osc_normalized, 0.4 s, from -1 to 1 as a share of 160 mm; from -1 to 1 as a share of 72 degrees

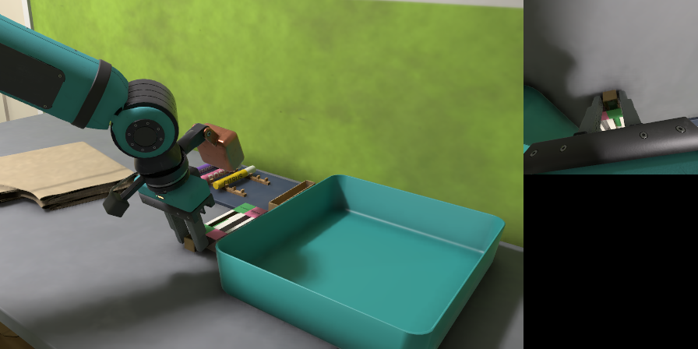R 511 -258 801, 34 -1 -94, 1 100 0, 30. Camera 3 -763 1197, 75 55 -37, 60 -80 2

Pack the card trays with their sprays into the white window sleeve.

[-0.146, 0.005, 0.000, 0.008, 0.003, -0.007, 0.46]
